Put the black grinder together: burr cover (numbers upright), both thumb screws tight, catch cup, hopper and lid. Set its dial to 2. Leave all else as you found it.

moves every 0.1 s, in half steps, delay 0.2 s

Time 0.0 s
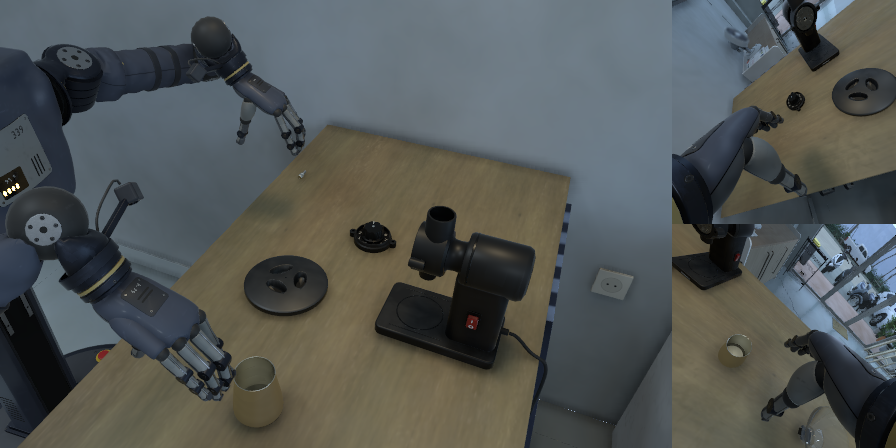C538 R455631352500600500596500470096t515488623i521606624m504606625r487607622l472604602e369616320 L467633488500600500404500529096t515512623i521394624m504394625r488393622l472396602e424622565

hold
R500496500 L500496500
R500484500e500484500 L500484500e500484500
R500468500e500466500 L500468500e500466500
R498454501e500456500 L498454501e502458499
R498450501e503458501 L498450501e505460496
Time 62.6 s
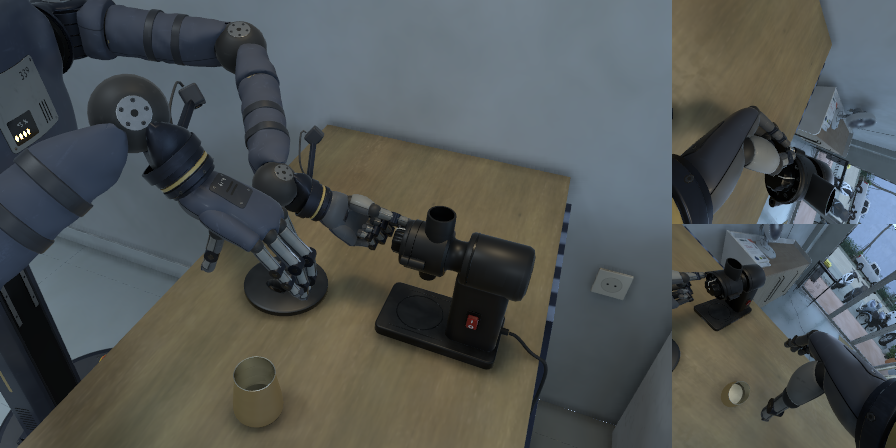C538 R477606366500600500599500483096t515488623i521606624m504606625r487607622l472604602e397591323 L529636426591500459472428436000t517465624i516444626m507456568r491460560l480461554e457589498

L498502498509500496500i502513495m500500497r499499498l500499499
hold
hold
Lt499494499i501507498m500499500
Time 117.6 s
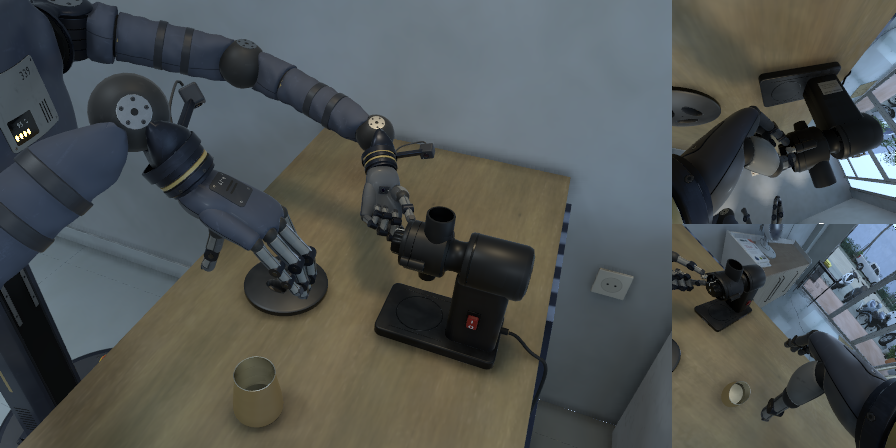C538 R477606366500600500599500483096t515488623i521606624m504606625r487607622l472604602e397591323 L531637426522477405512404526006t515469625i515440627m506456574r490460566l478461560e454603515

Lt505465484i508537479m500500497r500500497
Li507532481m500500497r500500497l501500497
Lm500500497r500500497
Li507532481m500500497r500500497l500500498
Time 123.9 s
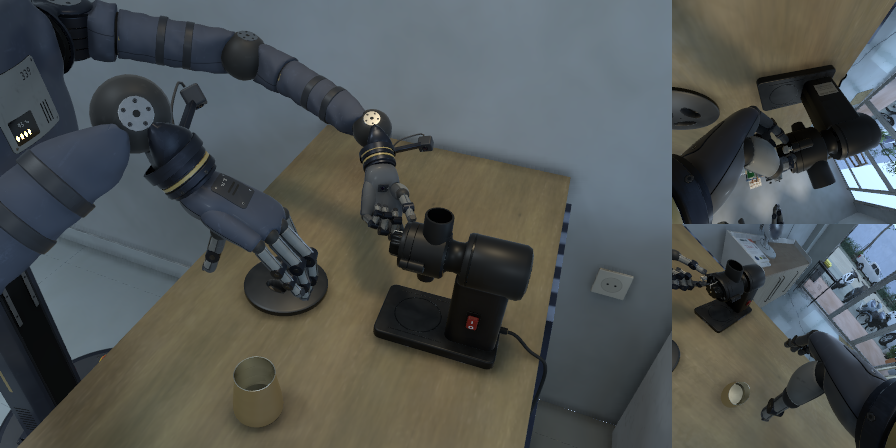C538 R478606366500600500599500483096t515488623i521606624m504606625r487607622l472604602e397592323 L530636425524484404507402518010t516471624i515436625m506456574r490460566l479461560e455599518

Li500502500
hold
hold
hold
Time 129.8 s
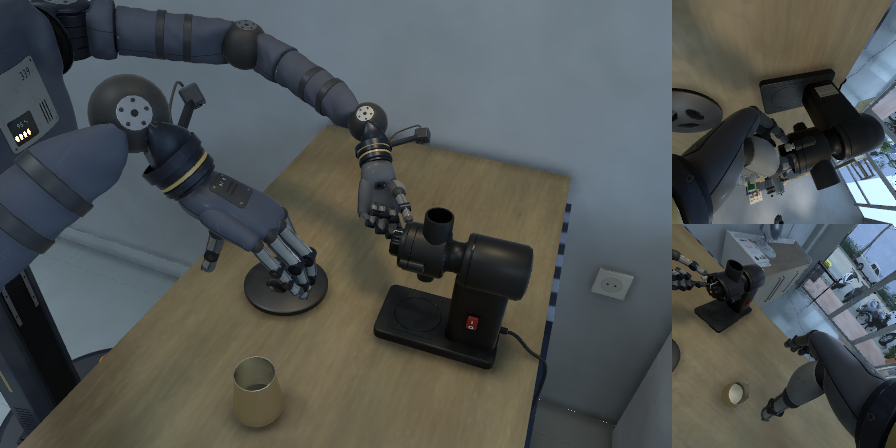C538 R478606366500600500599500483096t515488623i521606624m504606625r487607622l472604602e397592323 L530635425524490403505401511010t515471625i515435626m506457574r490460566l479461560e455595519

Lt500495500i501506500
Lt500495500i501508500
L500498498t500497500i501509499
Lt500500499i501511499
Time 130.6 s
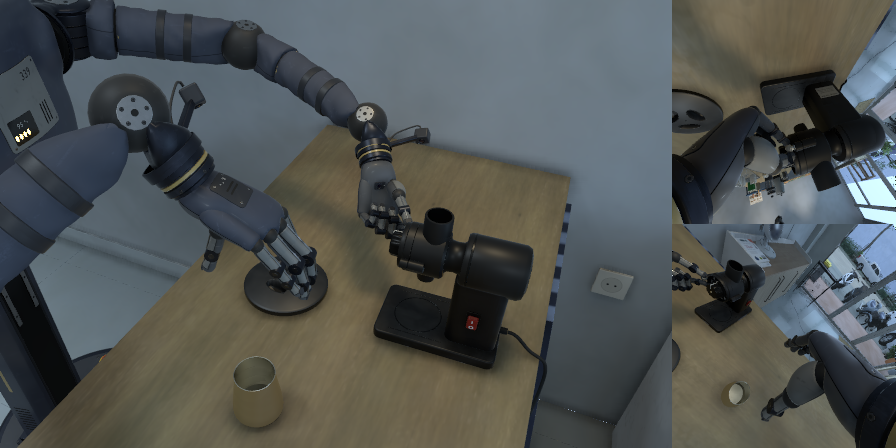C538 R478606366500600500599500483096t515488623i521606624m504606625r487607622l472604602e397592323 L530636425524491403505401511003t515466625i515441627m506456574r490460566l479461560e455595519

Li508535480m500500497r500500497l501499497
L499496496500500498500m500500497r500500497
L499496496507500495500i507534480m500500497r500500497l500500498
L499494496517500493500m500500497r500500497l500500498
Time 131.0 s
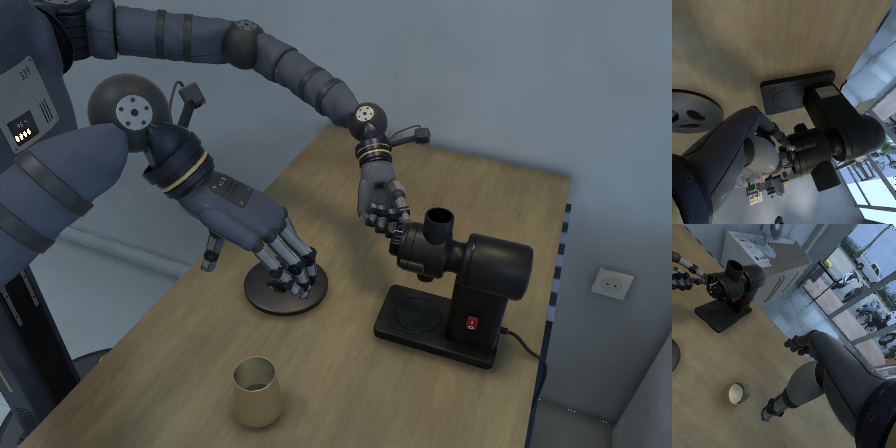C538 R478606366500600500599500483096t515488623i521606624m504606625r487607622l472604602e397592323 L529636425524491403505401511000t515464624i516445626m506456571r490460563l479461556e455595519

L499494496521500490500
L499494496523500490500t504465482m500500497r500499497l500499498
Re500500500 L500494498523500490500e505450485
L502496498523500492500t503466483m500500497l500499498
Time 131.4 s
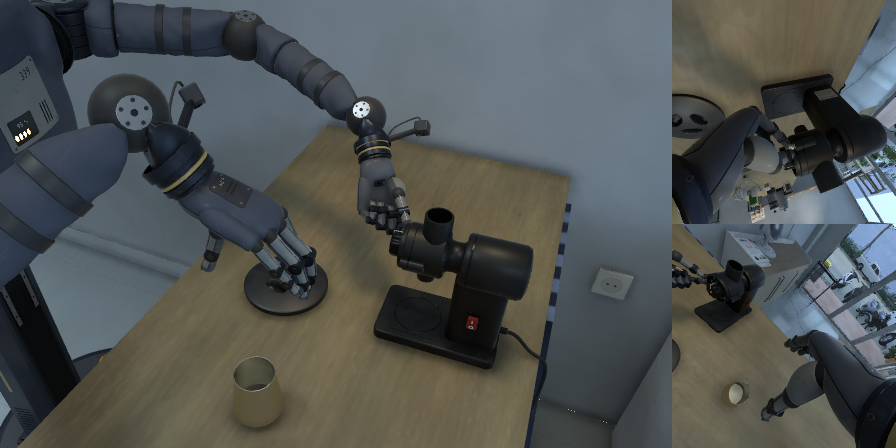C538 R477606366500600500599500483096t515488623i521606624m504606625r487607622l472604602e397592323 L529635425524500403500400500000t516463624i516444626m507456567r490460559l479460554e456590519

L502496498523500492500t503467483m500499498r499499499
L500496498525500490500
L499496496525500490500
L501496496525500492500m500500499r500498499l500499499
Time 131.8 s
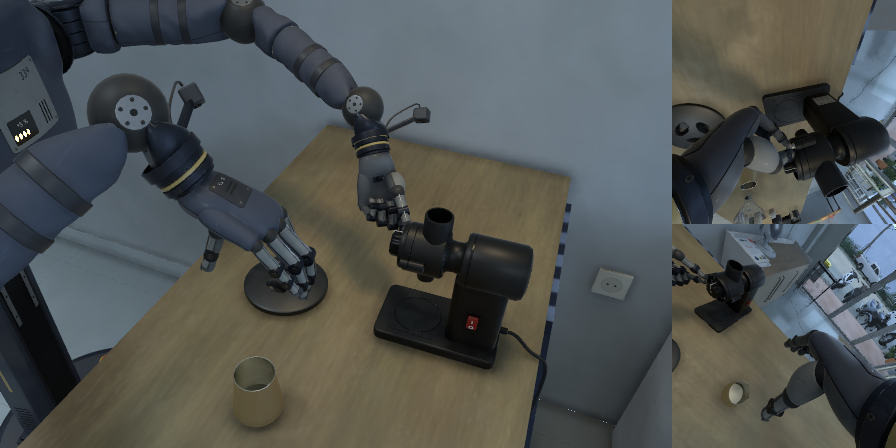C538 R477606366500600500599500483096t515488623i521606624m504606625r487607622l472604602e397592323 L529635425524514404494402484000t516462624i516443626m507456564r490459557l478459552e457580515

L501498496525500492500
L501498496523500492500t501469484i508538478
L501500496515500495500
hold
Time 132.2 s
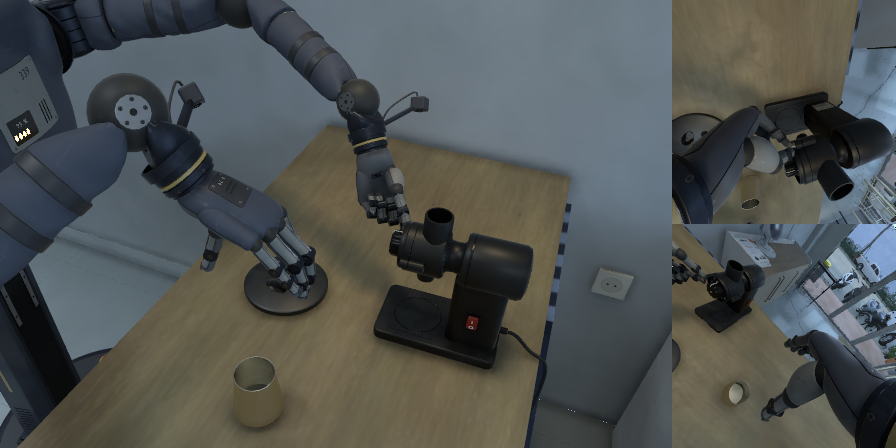C538 R477606366500600500599500483096t515488623i521606624m504606625r487607622l472604602e397592323 L529634425526529408487406467000t518461623i516442626m507455563r490457556l478458551e457571511

Lt500471486
hold
Lt499478490i506531485
Lt500492497i502511496
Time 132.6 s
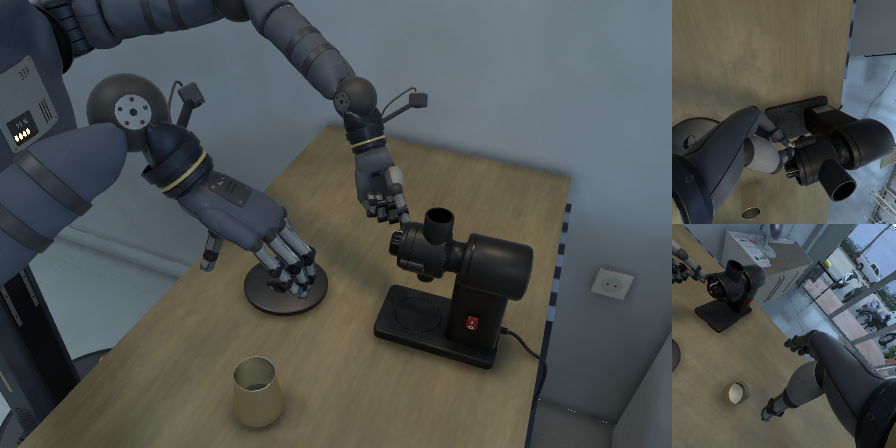C538 R477606366500600500599500483096t515488623i521606624m504606625r487607622l472604602e397592323 L529634425527533409485409462000t518460623i516441627m507455563r490457556l478458551e456568509

Lt500501500i500499500
Lt500502500i500498500
Lt500504500i500498499
Lt500505500i499497499
L501504496502500500500t499515501i499489499m500501505r500502503l500502503
Lt498524502i499486500m500501504l500501503
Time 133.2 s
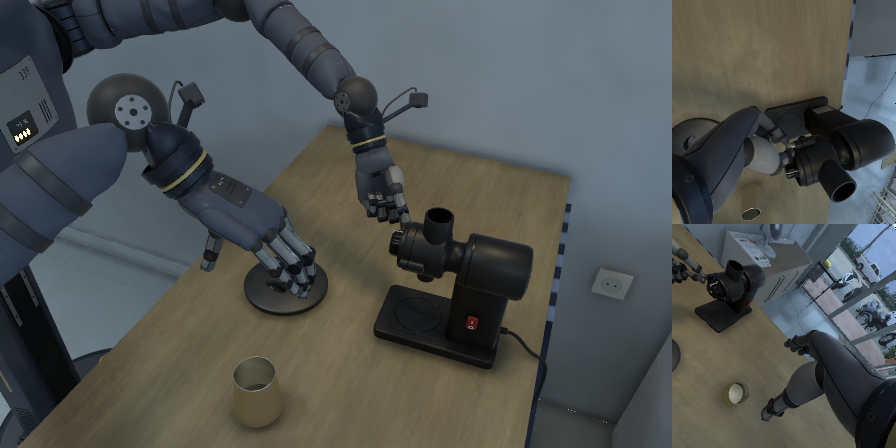C538 R477606366500600500599500483096t515488623i521606624m504606625r487607622l472604602e397592323 L529634425527534410485409462000t517462622i515438626m507455563r490457556l478458551e456568508

Lt498526502i500490500m500501508r500502507l501502506
Lt497526502m500500506r500500504l501501503
Lt499510500m500500506r500500503l501502503
Lt499500500i500501499r500500502l501501503
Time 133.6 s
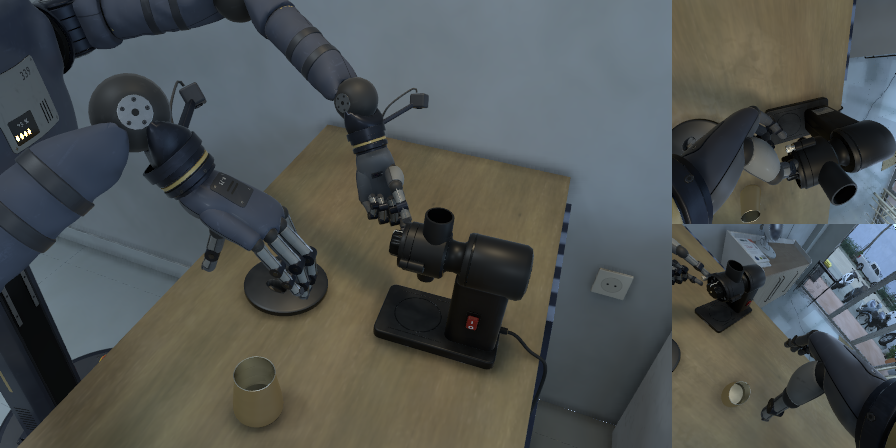C538 R478606366500600500599500483096t515488623i521606624m504606625r487607622l472604602e397592323 L530635425527534410485409461028t516484624i515425626m507457569r490459561l478460555e456568508

Lt500491500r500500502
Lt500491501r500500502l500500502
Lt501492500r500500502
L500500500t501493500
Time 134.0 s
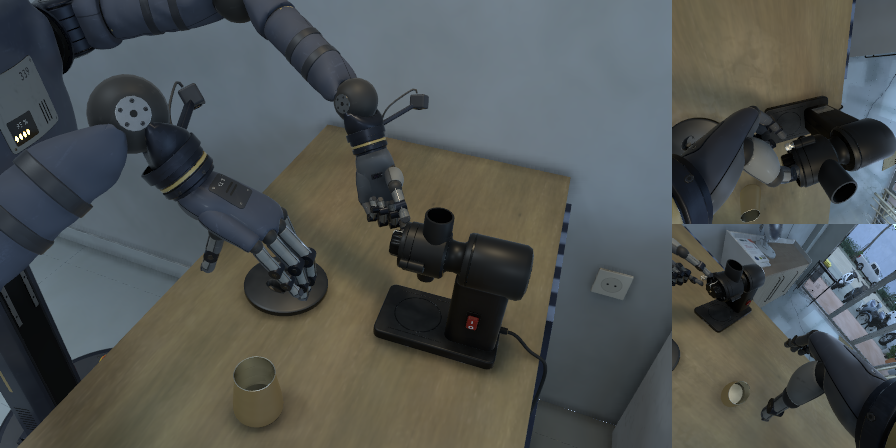C538 R477606366500600500599500483096t515488623i521606624m504606625r487607622l472604602e397592323 L529635424527534410485409461030t514486624i515426625m507457574r490459564l479461559e456568507

L498500502r500501501
L493500507t501494500
L485498517t501495500
L471492530t501499500
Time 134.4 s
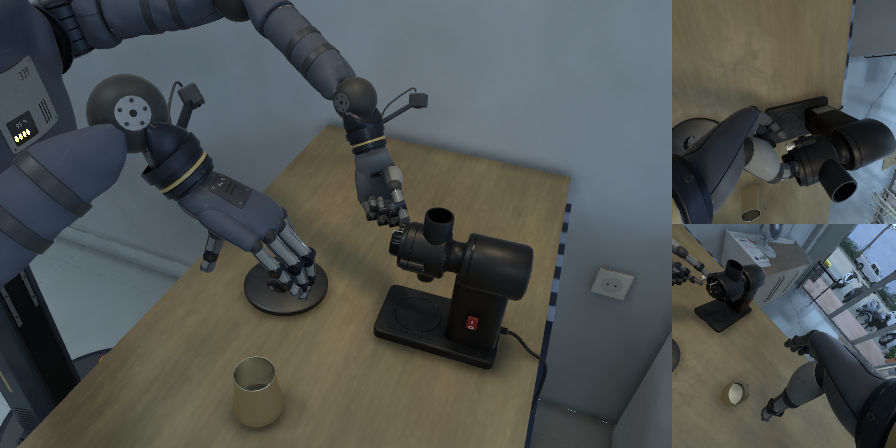C538 R477606366500600500599500483096t515488623i521606624m504606625r487607622l472604602e397592323 L529635425527534410485409461025t515481625i515426625m507457574r490460566l479461559e456568508

L462490537t500502500e490474548
L474492525e492486536
L491496508e498498513
L500500498t500501500
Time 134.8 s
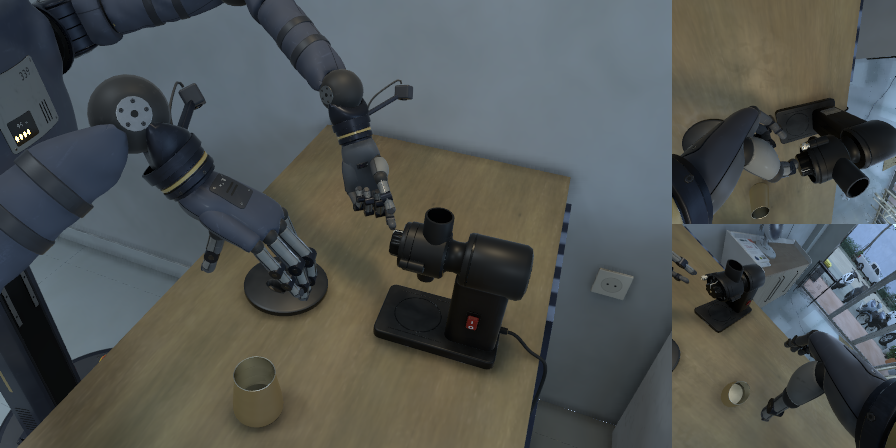C538 R477606366500600500599500483096t515488623i521606624m504606625r487607622l472604602e397592323 L523633431527534410485409461023t515479625i515426625m507457574r490460566l479461559e455563515

hold
hold
hold
Lt500501500i500498501m499500501
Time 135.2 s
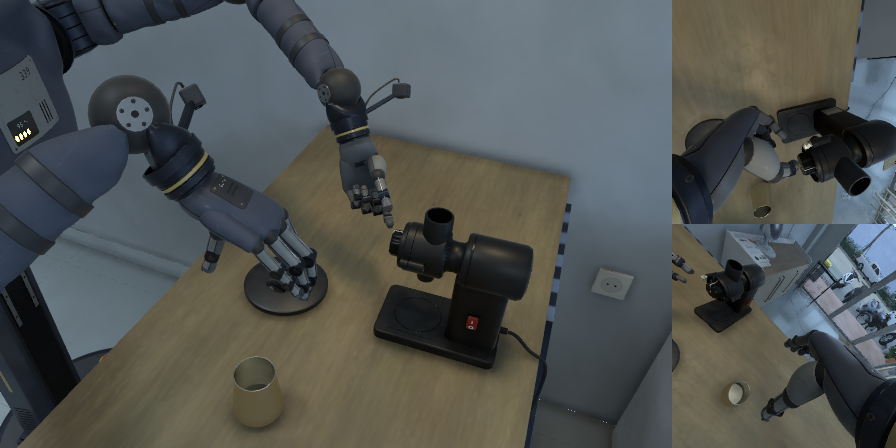C538 R478606366500600500599500483096t515488623i521606624m504606625r487607622l472604602e397592323 L523633431527534410485409461024t515480625i515426625m507457574r490460566l479461559e454563517

Lt500508501i502490502m499499512
Lt500519501i503480501m498486535
Lt500526499i506475499m498463547
Lt500523498i506480498m501443537
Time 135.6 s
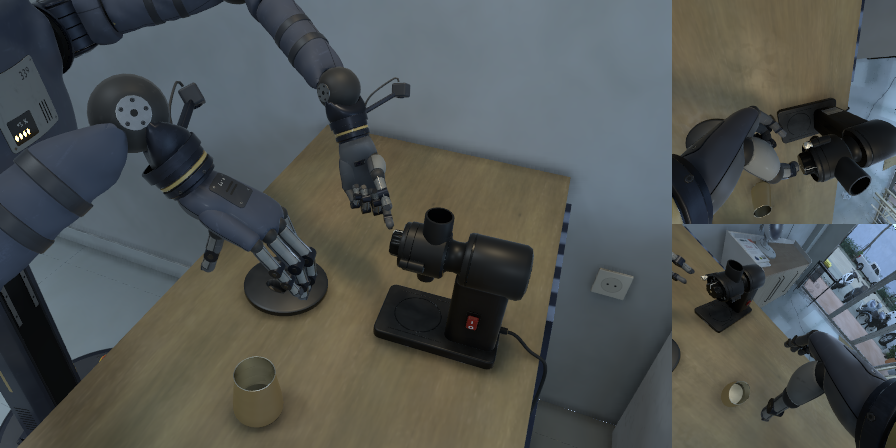C538 R478606366500600500599500483096t515488623i521606624m504606625r487607622l472604602e397592323 L522633431527534410485409461032t515485625i516419627m506457582r490460566l479461559e454563517

Li506488498m502456516
Lm502472502
hold
Lt500501500m500494499
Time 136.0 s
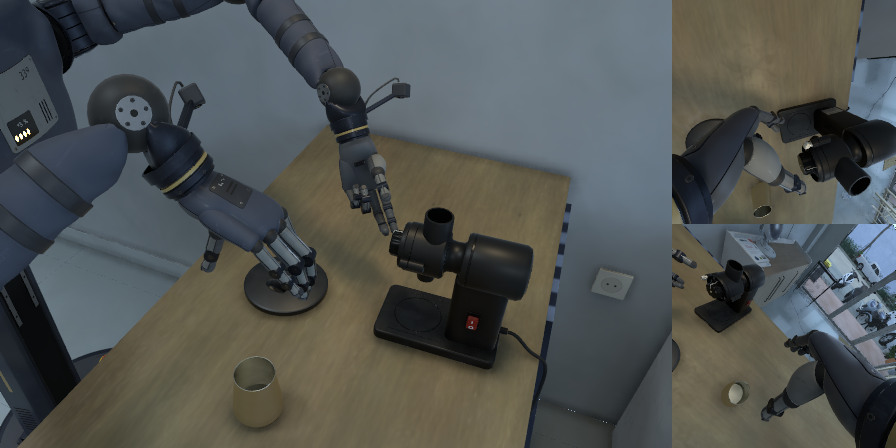C538 R477606366500600500599500483096t515488623i521606624m504606625r487607622l472604602e397592323 L522633431527534410485409461096t515511623i523395625m506402626r490460566l479461559e454563517

hold
hold
L484508501513514492500
L466516502523528484500e499496504
L460518501529534481500e499502508
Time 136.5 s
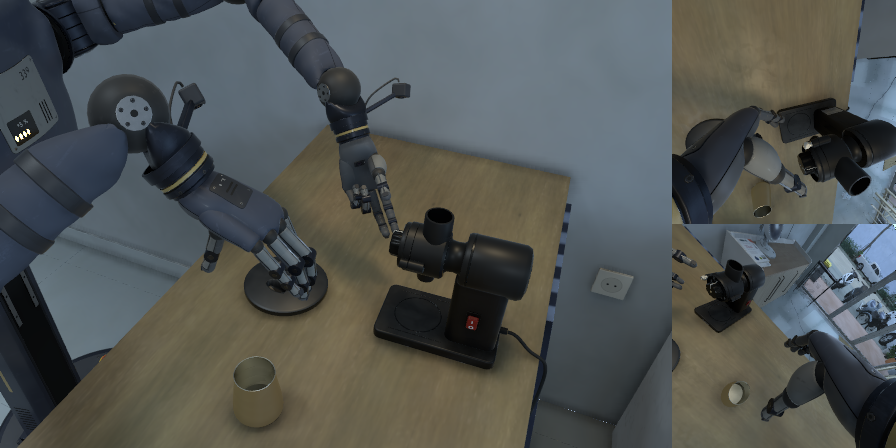C538 R478606366500600500599500483096t515488623i521606624m504606625r487607622l472604602e397592323 L522633431527534410485409461096t515512623i524394624m506394625r490460566l479461559e454563517

L460518501529534481500e499498504
L460518501529534481500e498496502
L459518499529534483500e501506504
L459518499529534483500e500504502
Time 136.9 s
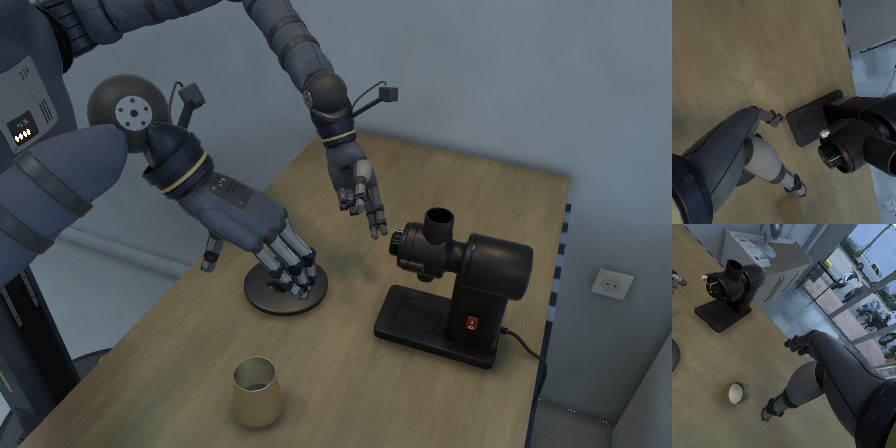C538 R477606366500600500599500483096t515488623i521606624m504606625r487607622l472604602e397592323 L514637431512549414463422450096t515512623i524394624m506393625r490460566l479461559e454562518

L459520499529536481500e501496492
L457520498529536481500e501496492
L457518498529534481500e500496490
L457518498529534481500e501496486
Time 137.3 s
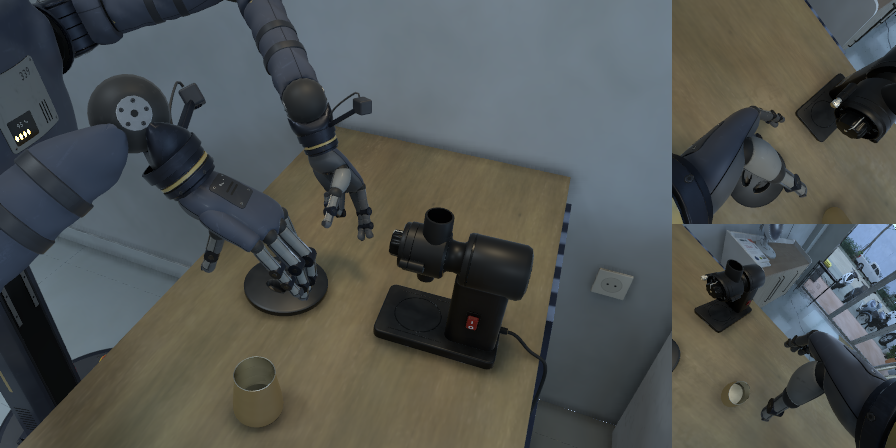C538 R478606366500600500599500483096t515488623i521606624m504606625r487607622l472604602e397592323 L505642432499567426439440448096t515512623i524394624m506393625r490460566l479461559e454562518

L457518498529534481500e502502487
L457520498529534481500e501500486
L457520498529534481500e499488474
L457520496529534481500e501490471
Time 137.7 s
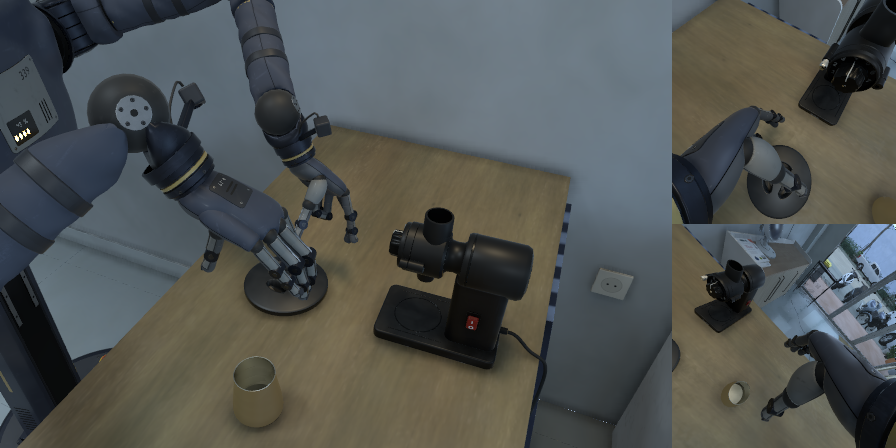C538 R478606366500600500599500483096t515488623i521606624m504606625r487607622l472604602e397592323 L495647432493582443419462455096t515512623i524394624m506393625r490460566l479461559e454561515

L455520496529534483500e504508479
L455522498529534483500
L455522498527534481500
L455522498527534481500e503510471
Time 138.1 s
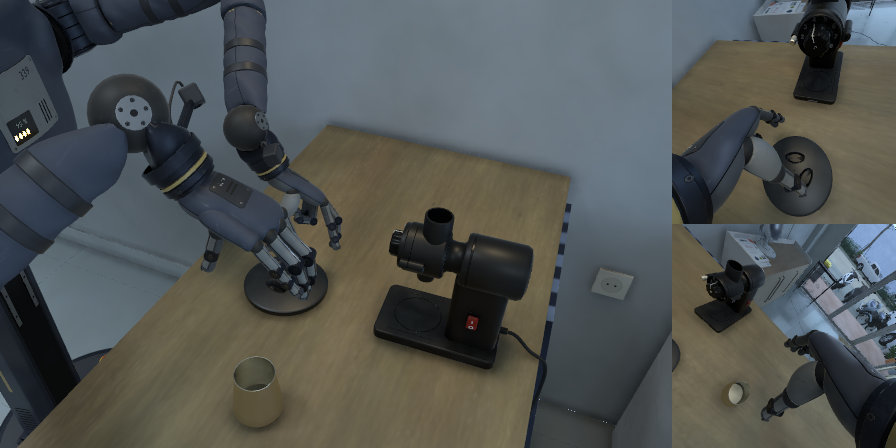C538 R477606366500600500599500483096t515488623i521606624m504606625r487607622l472604602e397591323 L486652432493593465406483472096t515512623i524394624m506393625r490460566l479461559e455561510

L455520496529534481500e507528481
L453522496529534481500e509542482
L457522498527532483500e507540484
L474514501516520489500e504526489
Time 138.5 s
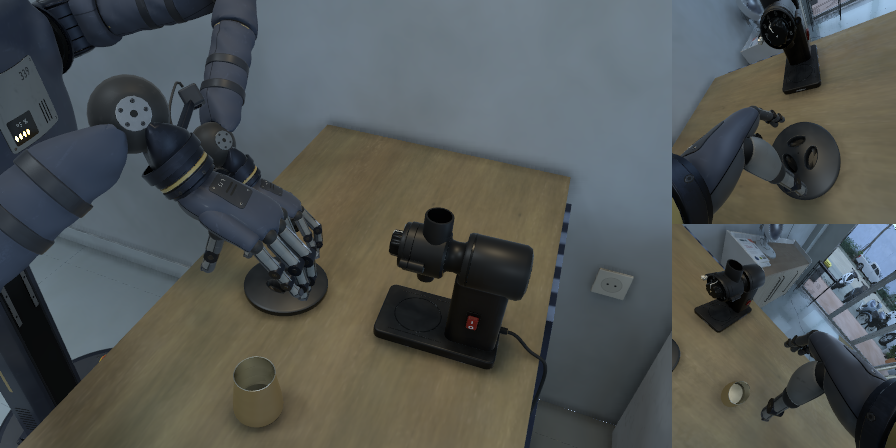C538 R477606366500600500599500483096t515488623i521606624m504606625r487607622l472604602e397592323 L476657432501599487400501496096t515512623i524394624m506393625r490460566l479461559e455563504

Le502510498
hold
L500500500
L500504500
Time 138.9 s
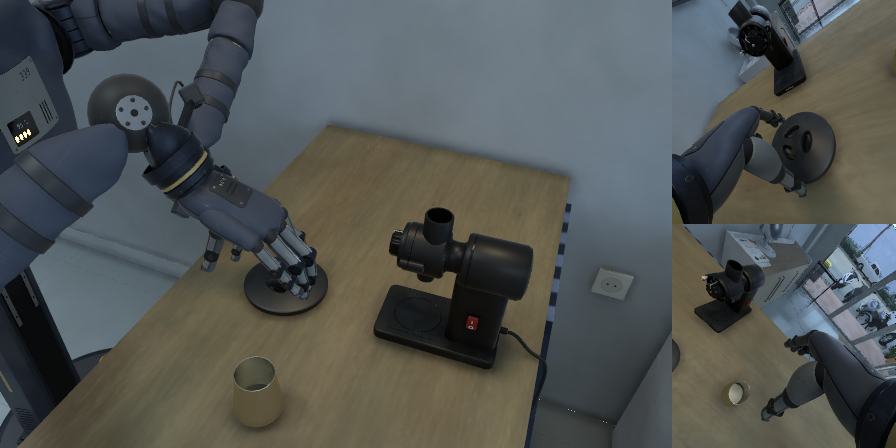C538 R478606366500600500599500483096t515488623i521606624m504606625r487607622l472604602e397592323 L471659433509600499401509512096t515512623i524394624m506393625r490460566l479461559e456569502

L498528498e505542505
L498554498500498500500e508582513
L498554502e506578513
L500540502e501548508
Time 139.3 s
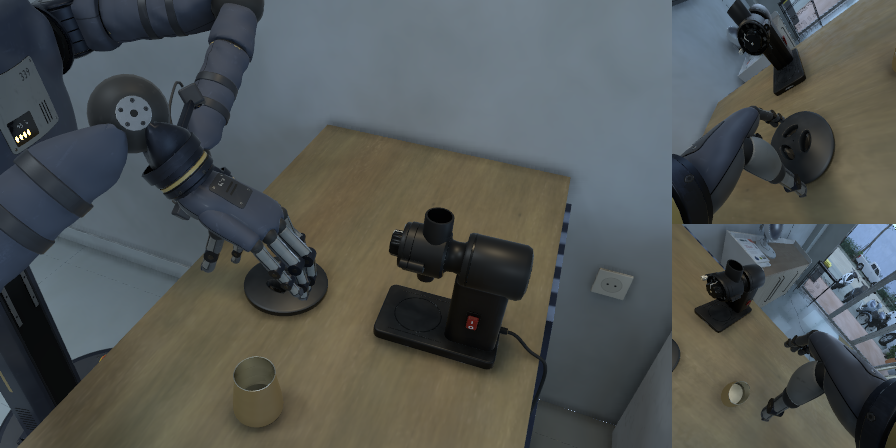C538 R477606366500600500599500483096t515488623i521606624m504606625r487607622l472604602e397592323 L470662432509600499401509512096t515512623i524394624m506393625r490460566l479461559e457572502

L500530500e500528500
L498524500
L498514500
hold
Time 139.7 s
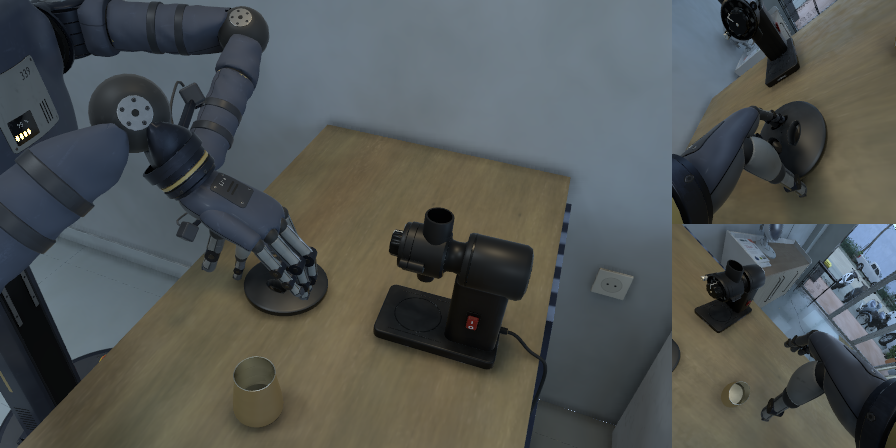C538 R478606366500600500599500483096t515488623i521606624m504606625r487607622l472604602e397592323 L470672433508600499401509511096t515512623i524394624m506393625r490460566l479461559e457585504

hold
hold
Lt500495501i500508501m500505500
hold
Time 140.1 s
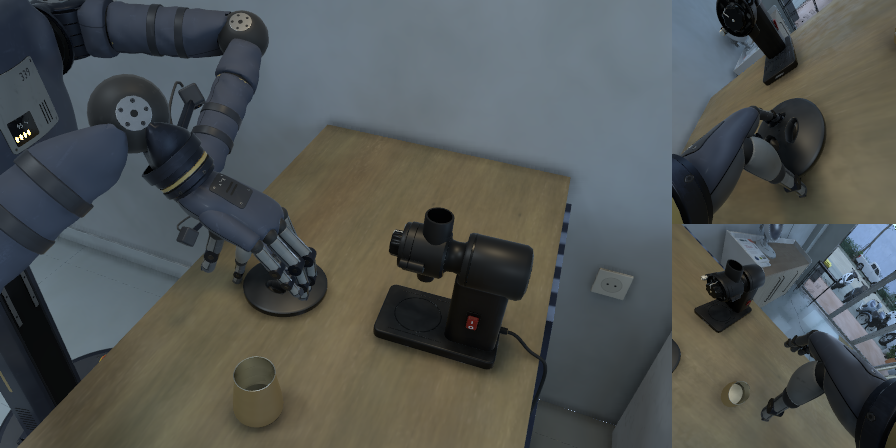C538 R478606366500600500599500483096t515488623i521606624m504606625r487607622l472604602e397592323 L470673433508600499401508511096t515512623i524394624m506393625r490460566l479461559e457586504

Lt500494501i500507500m500506500
Lt500493501i500506500m500506500
Lt500499501i500501500m500506500
Lt500495502i500504501m500502500
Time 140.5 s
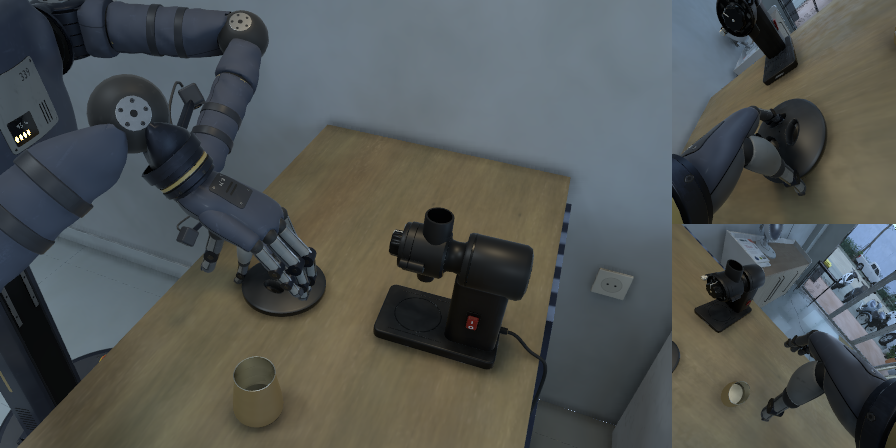C538 R477606366500600500599500483096t515488623i521606624m504606625r487607622l472604602e397592323 L470673433508600499401508511094t515509623i524402625m506399625r490460566l479461559e457586504

Lt500486504i499507502m500505501r500499498l500499498
Lt501476504i499511502m500508501r500500497l501500497
Lt501475503i499512501m500510500r500500497l501499497
Lt501476503i500513501r500500497l501499498
